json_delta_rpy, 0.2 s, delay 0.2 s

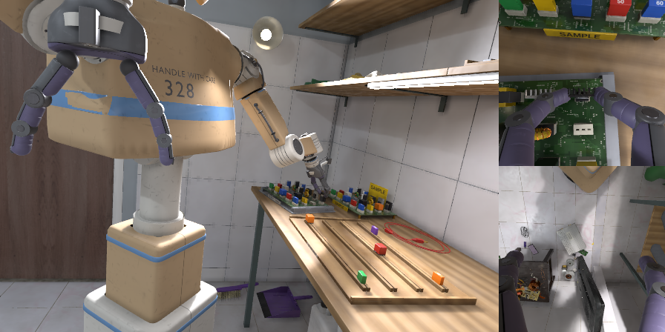R 241 -342 1139, 0 0 -100, 77 64 0, 126, tips 0 -74 146, 0 74 147. L 219 735 869, 31 42 -85, 80 -60 -1, 23, tips 0 20 145, 0 -20 146. Base. Camera 546 -554 1204, -47 86 -19, 86 49 11

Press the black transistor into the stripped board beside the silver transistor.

{"right": {"position": {"x": 0.1, "y": -0.1, "z": 0.0}}, "left": {"position": {"x": 0.2, "y": -0.3, "z": -1.4}, "rotation": {"roll": 0.1, "pitch": 0.0, "yaw": 0.0}, "grip": 0.06}}
